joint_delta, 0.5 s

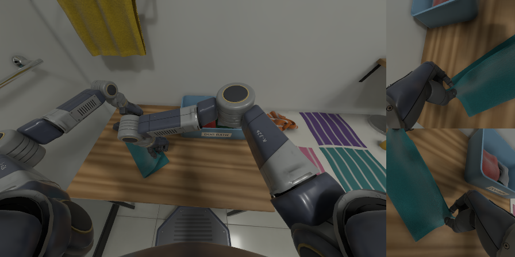R joints -23 89 -104 69 81 -88 117, 372 167 83, -34 8 -94, 85 -41 -34, 0, tips 16 39 124, 17 55 125, 6 45 63, -10 43 56, -22 42 51. L joints 51 80 -89 68 86 -71 -35, 557 317 84, -17 31 -94, -61 71 35, 0, tips 15 -38 123, 17 -54 124, 7 -45 63, -10 -43 56, -22 -41 51. Torso joints 504. Base. Head 0 52. Camera 109 2 618, 61 0 -79, 0 -100 0

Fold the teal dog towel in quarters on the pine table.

R537466501487511540460500t501512496i501489496m500500500r500500500l501499501 L434491476443472493523500t501491497i501508497m500500500r500500500l500500500 T497 B500500500
